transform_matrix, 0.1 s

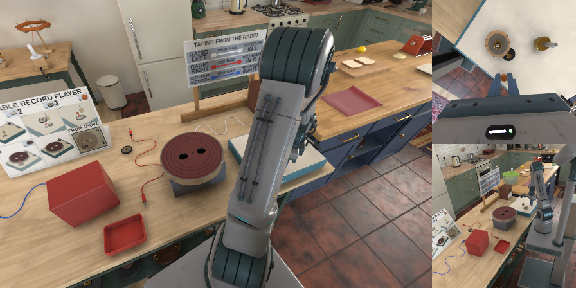R 250 -390 104, 0 0 -100, 64 -77 0, 14. Base. Camera -10 106 735, 57 -37 -73, -55 -84 0
matrix: 0.771 0.636 0.000 0.250 0.636 -0.771 0.005 -0.390 0.003 -0.004 -1.000 0.104; gripper: 0.014
base: 0.000 0.000 0.000

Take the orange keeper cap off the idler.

matrix: 0.771 0.636 0.000 0.243 0.636 -0.771 0.000 -0.396 0.000 0.000 -1.000 0.084; gripper: 0.000
